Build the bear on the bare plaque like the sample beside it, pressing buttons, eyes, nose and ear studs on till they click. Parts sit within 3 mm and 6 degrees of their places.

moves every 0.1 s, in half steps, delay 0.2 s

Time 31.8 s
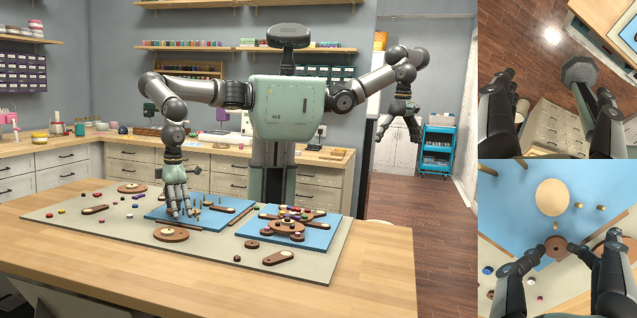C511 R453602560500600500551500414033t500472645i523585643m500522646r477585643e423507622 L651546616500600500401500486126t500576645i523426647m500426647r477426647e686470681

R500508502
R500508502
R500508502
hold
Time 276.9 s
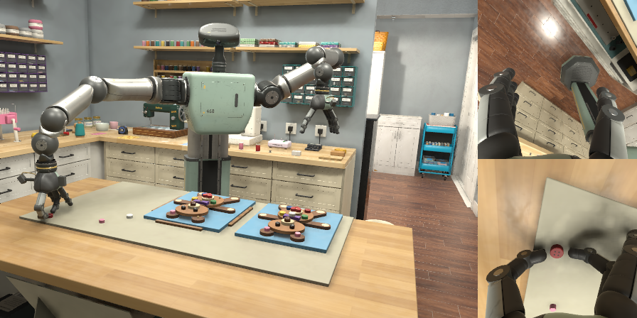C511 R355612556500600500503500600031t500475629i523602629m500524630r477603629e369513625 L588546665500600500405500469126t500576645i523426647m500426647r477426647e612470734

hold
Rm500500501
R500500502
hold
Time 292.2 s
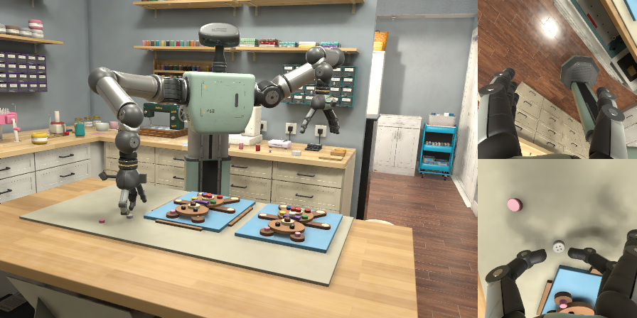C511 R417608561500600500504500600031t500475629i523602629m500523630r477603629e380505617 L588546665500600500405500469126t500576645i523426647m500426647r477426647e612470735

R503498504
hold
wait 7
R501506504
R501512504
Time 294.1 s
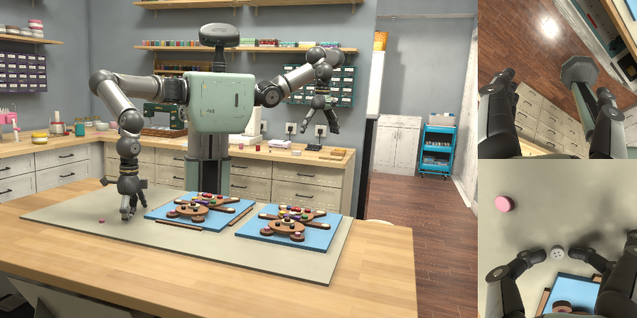C511 R417613561500600500503500600031t500475629i523602629m500523630r477603629e381507617 L588546665500600500405500469126t500576645i523426647m500426647r477426647e612470735

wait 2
Rt500505501m500497501
Rm500496500
Rt500505500m500495500
Rt500504500m500495500
Rm500495501
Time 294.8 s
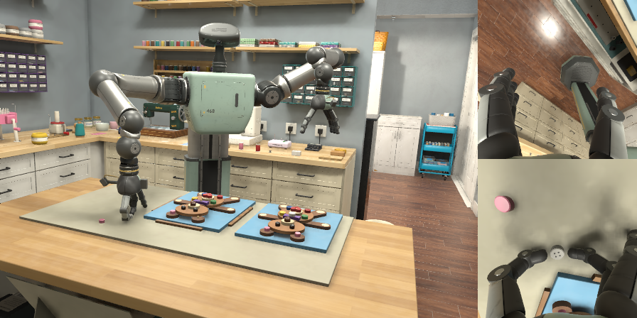C511 R417613561500600500503500600028t500477629i523602629m500522630r477603629e381507617 L588546665500600500405500469126t500576645i523426647m500426647r477426647e612470734

Rm500496500
Rt500503500m500495500
Rt500504500m500495500
Rt500501499m500497499r500499500
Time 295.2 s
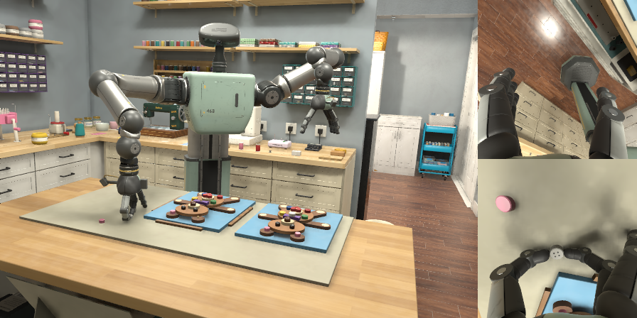C511 R417613561500600500503500600020t500479629i523602629m500517631r477603629e381507617 L588546665500600500405500469126t500576645i523426647m500426647r477426647e612470734

Rt500505497i500496504m500492495r500497503
Rt500508495i500494505m500487492r500494505
Rt500509495i500494505m500486492r500493506
R498492502t500509496i500494505m500486493r500492506
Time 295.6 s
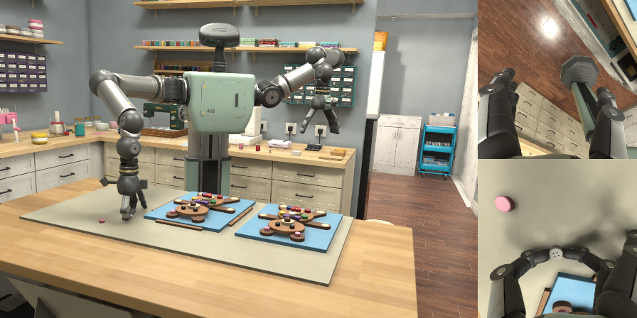C511 R417613561500600500503500600017t500480629i523602630m500514630r477601631e381507617 L588547665500600500405500469126t500576645i523426647m500426647r477426647e612470734

R500476500i500494505r500493505
R505456503t500508497i500494505m500489495r500493505
R515434508t500505498i500493505m500493497r500493504
R539432516500488500500t500503499i500493505m500494498r500493504
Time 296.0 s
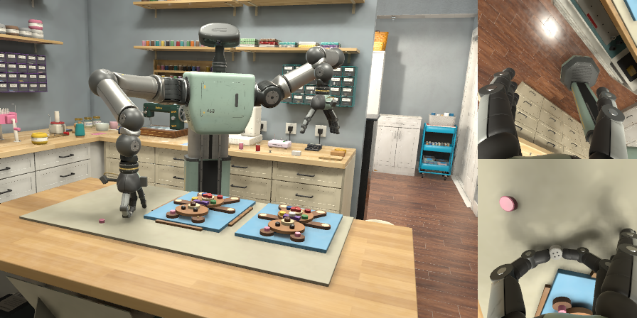C511 R417610561500600501503499600015t500481628i523596635m500514630r477593637e381506617 L588547665500600500405500469126t500576645i523426647m500426647r477426647e612470734

R573446527500470500500t500504498i500495503m500493497r500493504
R596466534500456500500i500496503m500493497r500493504
R605484536500446500500t500504499i500497502r500493504e553480476
R607494538500442500500i500497502r500493503e561480474
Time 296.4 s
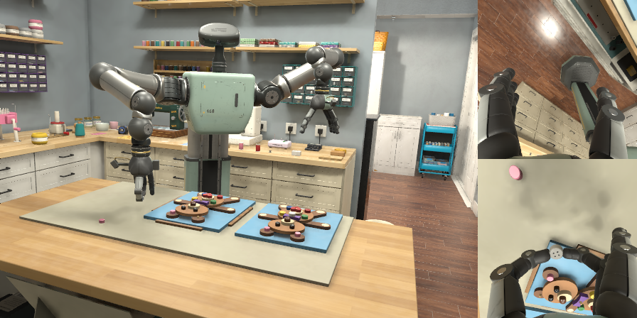C511 R429597565500600500488500599016t500481628i523588640m500515630r477586641e382501617 L588546665500600500405500469126t500576645i523426647m500426647r477426647e612470735

R607498538500440500500i500500499e567484473
R603498539500442500500
R597500536500446498500t500504498i500499500
R586504531500454498500i500495503
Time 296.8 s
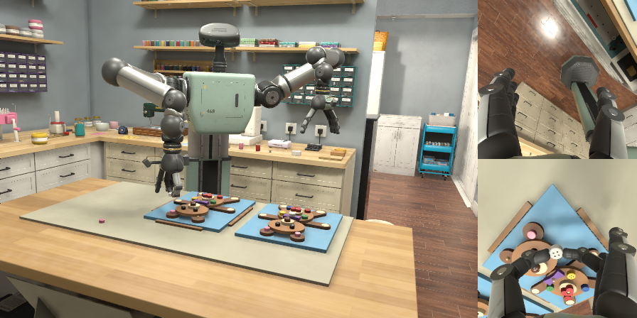C511 R452596573500600500447500585016t500481629i523586642m500514630r477578645e394496612 L588546665500600500405500469126t500576645i523426647m500426647r477426647e612470734

R571504525500466500500i500493504
R552508520500478500500
R530516513500486498500
R513514506500492498500
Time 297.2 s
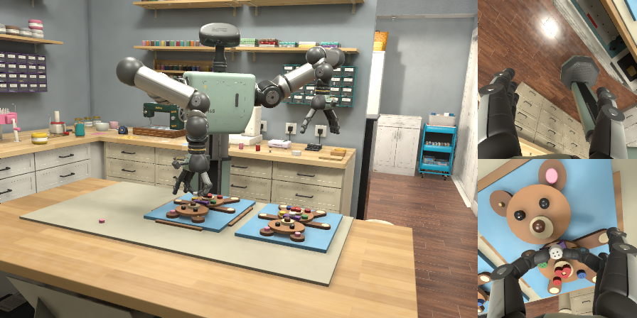C511 R470597579499600500423500564016t500481629i523582644m500514630r477578645e408496608 L588547665500600500405500469126t500576645i523426647m500426647r477426647e612470735

R502506502500496498500
hold
hold
hold
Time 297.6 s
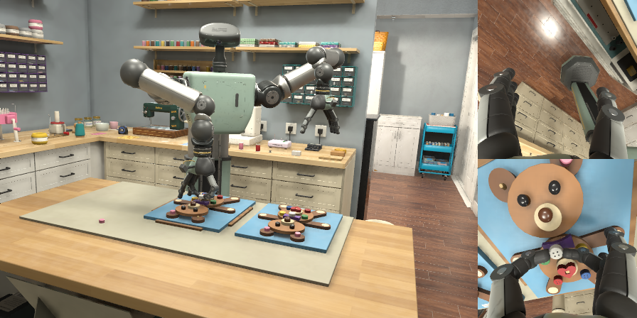C511 R474600580500600500420500559016t500481629i523580645m500514630r477578645e411497607 L588547665500600500405500469126t500576645i523426647m500426647r477426647e612470735

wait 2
R496498501
hold
R496498503
hold
